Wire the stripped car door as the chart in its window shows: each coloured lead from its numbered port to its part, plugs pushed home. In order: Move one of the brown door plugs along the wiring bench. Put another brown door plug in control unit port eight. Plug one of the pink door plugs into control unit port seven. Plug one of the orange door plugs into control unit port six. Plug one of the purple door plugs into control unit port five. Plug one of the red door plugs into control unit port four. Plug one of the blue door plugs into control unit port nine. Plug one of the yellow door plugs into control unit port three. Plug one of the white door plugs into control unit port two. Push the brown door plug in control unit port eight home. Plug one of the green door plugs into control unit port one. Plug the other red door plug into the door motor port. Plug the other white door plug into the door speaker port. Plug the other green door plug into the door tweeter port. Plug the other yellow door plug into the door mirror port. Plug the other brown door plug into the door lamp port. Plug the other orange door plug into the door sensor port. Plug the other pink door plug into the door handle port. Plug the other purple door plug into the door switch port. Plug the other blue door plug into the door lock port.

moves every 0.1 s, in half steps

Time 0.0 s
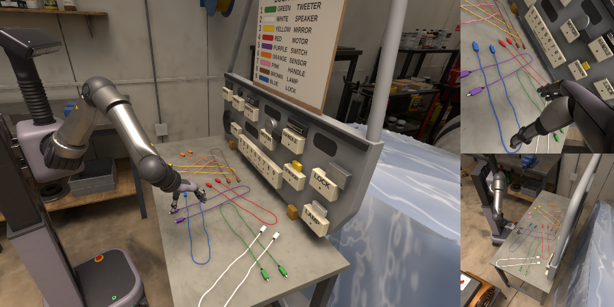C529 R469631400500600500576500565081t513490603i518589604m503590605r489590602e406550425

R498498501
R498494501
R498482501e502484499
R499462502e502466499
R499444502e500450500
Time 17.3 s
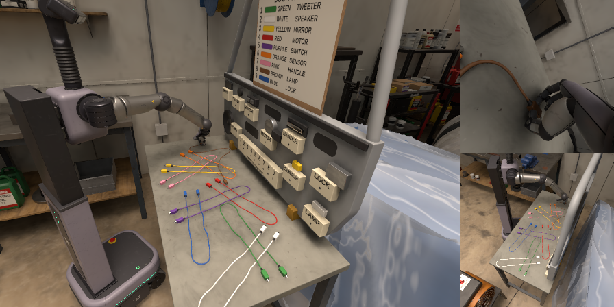C529 R459671587518598513443500582004t514527591i516549593m505538553r491536546e419586527

Rt500497500i500503500
Rt500496500i499504500
Rt500495500i499506500m500500501r500500501
Rt500493500i499508499m500499505r500499504
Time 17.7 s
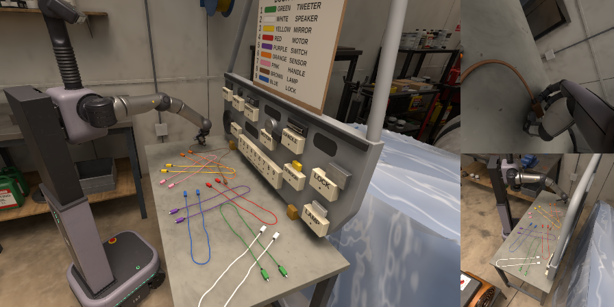C529 R459672587518598513443500582012t514522591i515555593m505538553r491536547e419586527

Rt500495500i499506499m500498506r501497505
Rt500499500i499503499m500499506r501498506
Rm500500505r500499505
R498494501
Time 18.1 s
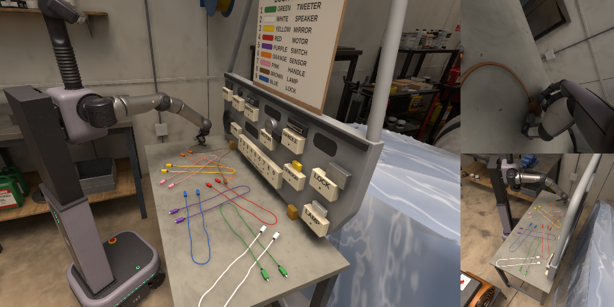C529 R459672587518598513443500582016t514520591i514559592m505536561r492534554e419586527

R498480501r500500502
R498462499
R498436494500502500500
R503420487501506498500
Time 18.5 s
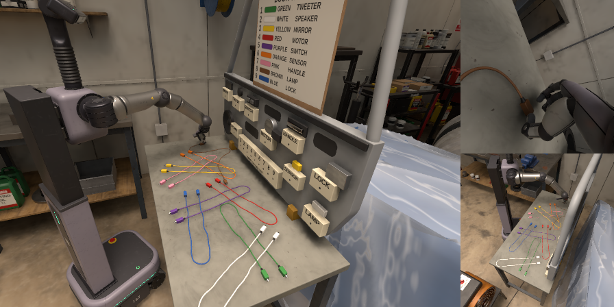C529 R459665587518597513443500582015t514520591i514559592m505536562r492534555e418581528

R512420468503516495500
R520436449504526493500
R525456431504534491500
R529470422504540491500
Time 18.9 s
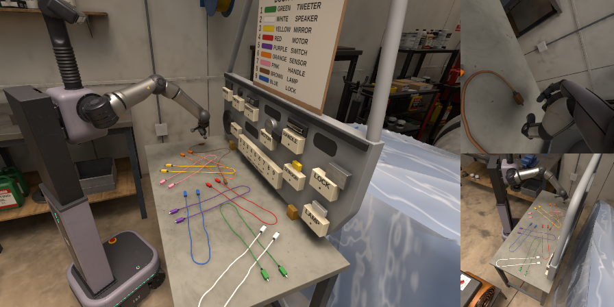C529 R463655579524596512456500590015t514520591i514559592m505536562r492534555e416566527

R530478418503542489500
R532482417503542489500
R532482417503542487500
R532482417501542487500
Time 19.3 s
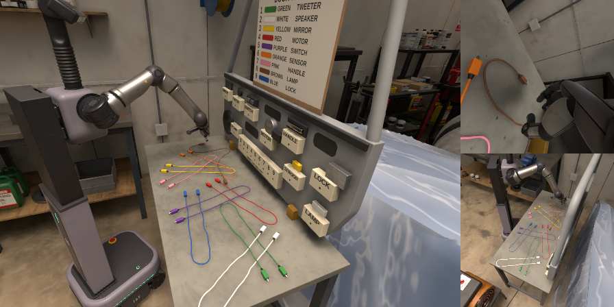C529 R469652565533594508479500598015t514520591i514559592m505536562r492534555e416555523

R532482419501542487500
R532482419501542487500
R534482419501542487500
R534482419498544486500
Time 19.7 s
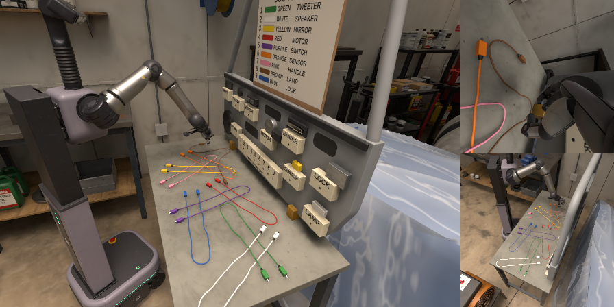C529 R475649551540592499503500600015t514520591i514559592m505536562r492534555e415550521

R536482416496544486500
R535486414496546486500
R537492412496546486500
R539500411496548485500
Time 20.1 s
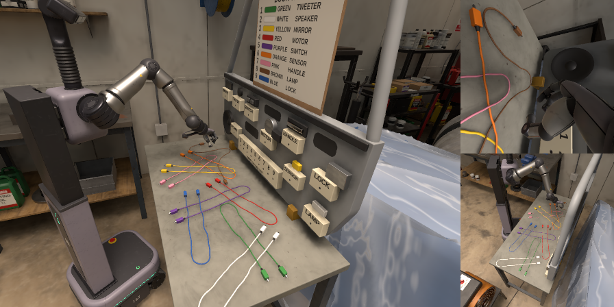C529 R481647536545588486529500596015t514520591i514559592m505536562r492534555e412548522

R539506413494546485500
R536508418494544487500
R535508420493544487500
R535510420493542489500
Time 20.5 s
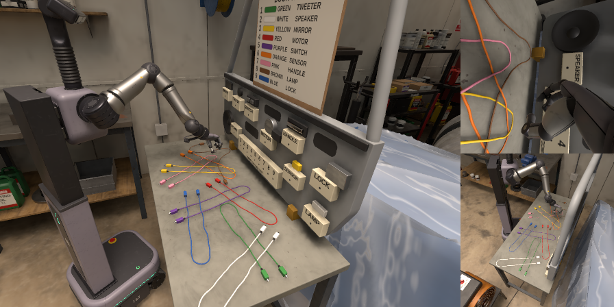C529 R488649521546584471553500585015t514520591i514559592m505536562r492534555e411553525

R535510420491542490500
R535510420491542490500
R535510422491542490500
R535510422491542490500
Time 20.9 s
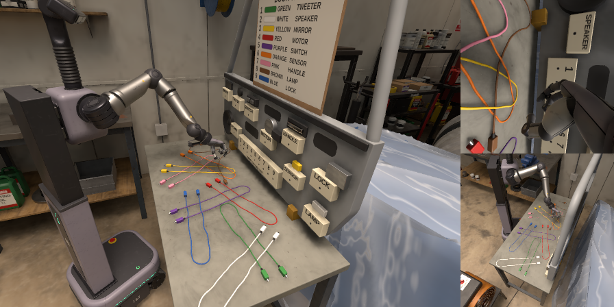C529 R494651507541580457572501569015t514520591i514559592m505536562r492534555e412560527

R537508422489542490500
R537510422489542490500
R534518425490540492500
R528530435490536494500
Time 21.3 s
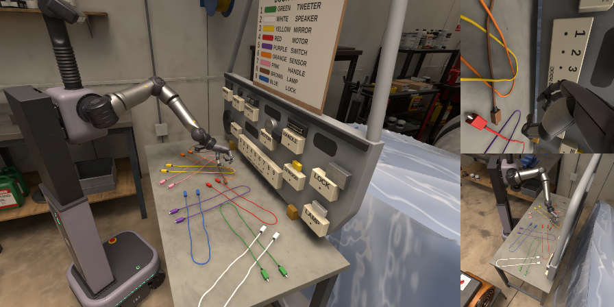C529 R500653494533576443586500550015t514520591i514559592m505536562r492534555e415568528

R520548451493526496500
R513558470495516497500
R505554486
R499540496
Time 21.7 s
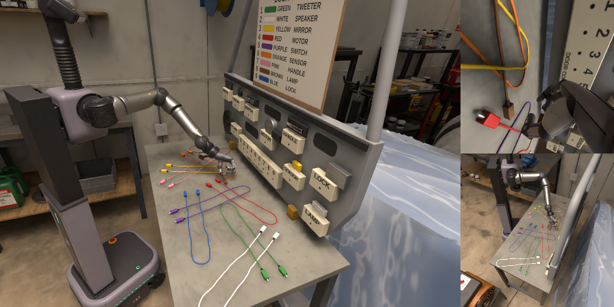C529 R503662489528574438591501542015t514520591i514559592m505536562r492534555e417580528

R498522499
hold
hold
hold
R491498498499506498500
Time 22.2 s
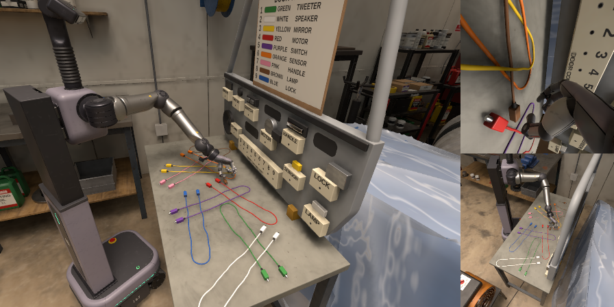C529 R503664489528574438591500542015t514520591i514559592m505536562r492534555e417583528

R484498496497512497500
R478498495497518497500
R478498495497518497500
R482498496
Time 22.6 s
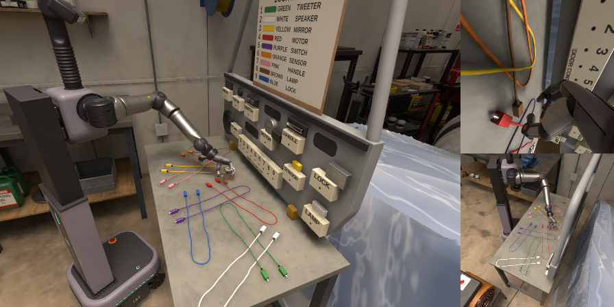C529 R500664488524572435594499534015t514520591i514559592m505536562r492534555e414586530

R489498497499506498500
hold
hold
hold
R499512498
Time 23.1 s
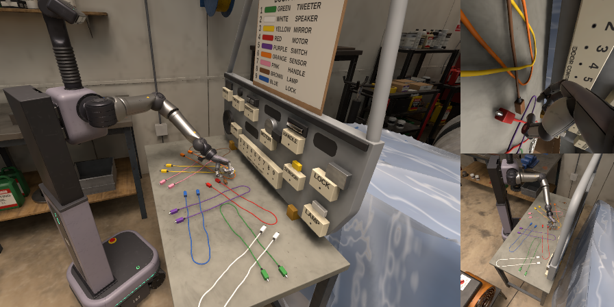C529 R499664487523572435595499532015t514520591i514559592m505536562r492534555e412587531

R500524494501500502500
R500532492
R500530494
R499524498
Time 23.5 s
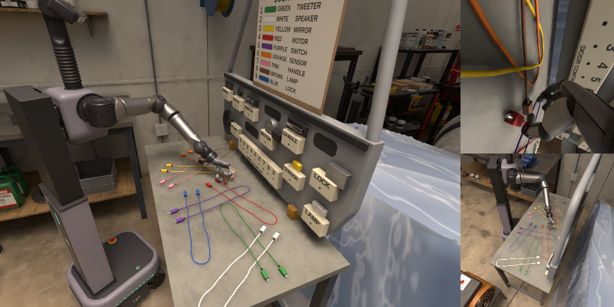C529 R499669487522572435595500532015t514520591i514559592m505536562r492534555e414591530

R499516498
Rt501500500
R498506499
Rt503500500
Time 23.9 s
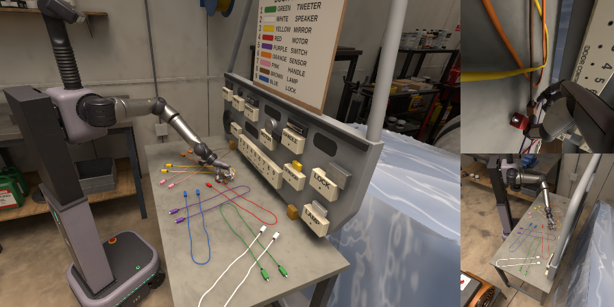C529 R499670486522572435595500532015t511520590i514559592m505536562r492534555e414592530

Rt504500500
Rt505499500
hold
Rt504504501i501495500
Rt503504501
Ri501495500
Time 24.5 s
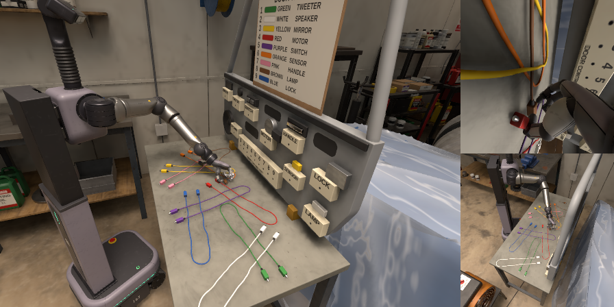C529 R499670486522573435595500532012t512522590i515556592m505536562r492534555e414592529

Rt503503500i501495500
Rt503503500i500495500
Rt503503500i500495500
Rt503504500i500495500
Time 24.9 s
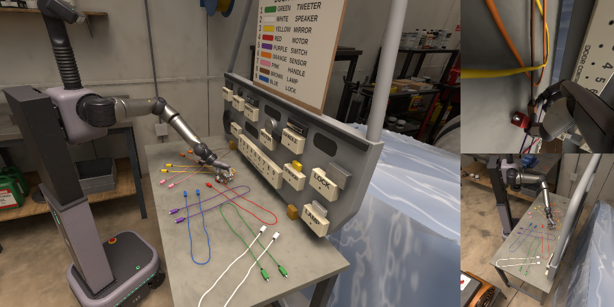C529 R499670486522573435595500532007t512523591i515550592m505536562r492534555e414592529

Rt503504500i501495500
Rt503502499i500499499
Rt504509495i502492495m500500499r500500499
Rt504518490i503485489m500500497r500500498
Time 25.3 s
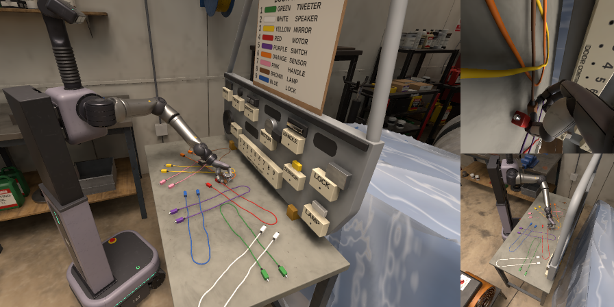C529 R499671486522572435595500532005t512525591i516548592m505536562r492534555e414592530

Rt505523486i504480484r500500497
R499498502t505522487i504480484m500500497
R498490501t506523487i504479484m500500497r500500498
R498474501t507523486r500500498
